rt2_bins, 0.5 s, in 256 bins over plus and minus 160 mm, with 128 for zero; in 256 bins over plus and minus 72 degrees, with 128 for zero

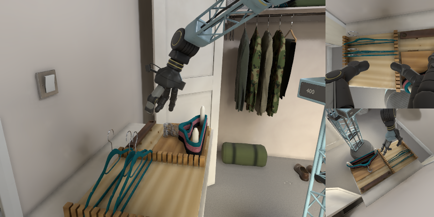R 773 -179 269, 43 -7 -90, -54 -82 -19, 54, tips 0 -39 162, 30 124 157, 0 39 166, -30 124 157. Base. Camera 948 653 541, -23 -93 -30, -97 25 -1

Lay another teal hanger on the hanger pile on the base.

0 164 200 119 124 110 131 165 128 128 128 128 128 128 128 128 128 128 128 128 128 128 128
